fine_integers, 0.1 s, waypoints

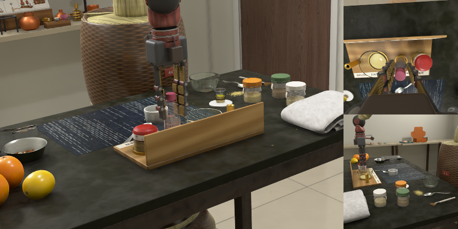R 634 -392 101, 1 0 -100, -16 -99 -1, 39. Camera 1656 -1291 540, -71 63 -32, 68 73 -6
63378,-39211,10103,-31270,2496,-88,3882

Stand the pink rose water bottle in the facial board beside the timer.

63386,-39223,10051,-31364,2492,-109,5600
